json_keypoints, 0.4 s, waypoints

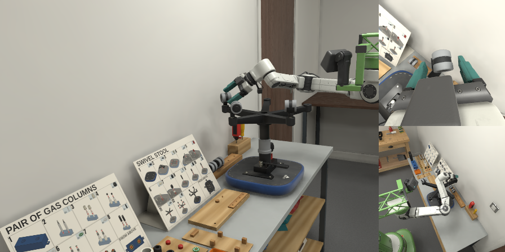R 968 221 426, 78 22 -59, 58 -62 54, 79. Base. Camera 180 1740 729, 55 -80 -25, -83 -55 -6
{"arm": {"points": [874.5, 194.7, 496.5, 939.7, 251.2, 399.6, 996.4, 190.4, 452.4]}, "base": [0.0, 0.0, 0.000]}

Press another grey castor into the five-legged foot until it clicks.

{"arm": {"points": [852.9, 146.6, 527.8, 914.7, 206.8, 433.2, 971.8, 158.2, 481.8]}}
